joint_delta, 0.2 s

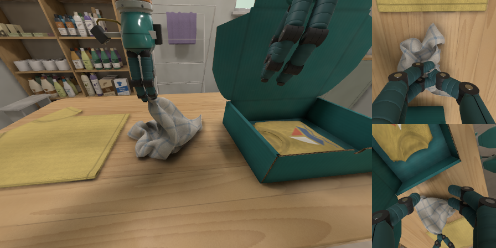R joints 83 68 -60 114 -79 88 90, 406 -176 193, -2 15 -99, -90 42 8, 44, tips 0 -31 145, 12 30 147, -12 30 147. L joints 94 37 -78 84 -88 85 63, 494 51 126, 1 0 -100, 100 -6 1, 0, tips 0 -1 142, 12 -7 149, -12 -1 142. Torso joints 483. Base. Head -6 34. Camera 196 -9 236, 82 -8 -57, -10 -100 0

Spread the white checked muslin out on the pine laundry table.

R540473459498489514512499t500500500i500500500m500500500 L497498499497500499498500t500476483i500529482m500513493 T501
